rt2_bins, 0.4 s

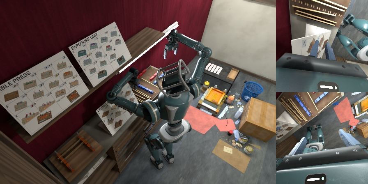R 372 -237 498, 0 0 -100, 0 -100 0, 110. L 416 131 245, 1 0 -100, -93 -37 -1, 23. Base. Camera -558 696 1430, 57 -36 -74, -54 -84 -1

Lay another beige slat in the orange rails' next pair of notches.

0 128 128 128 128 128 128 0 128 128 128 128 128 128 202 146 79 128
